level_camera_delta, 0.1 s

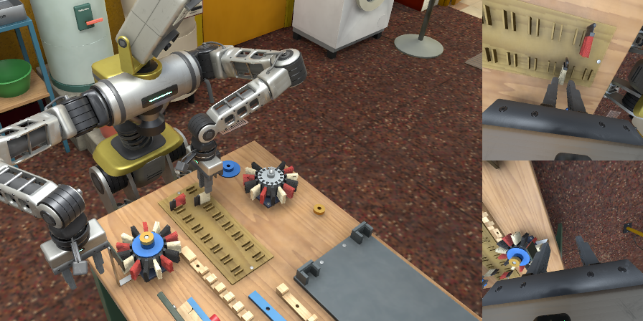R -301 823 554, 0 100 0, -78 0 -62, 50. L -79 942 937, 0 100 0, -61 0 79, 18. Base. Camera 1010, 2 67 74, 100 -2 0

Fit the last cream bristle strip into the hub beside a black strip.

R500500500 L501506499500502500500
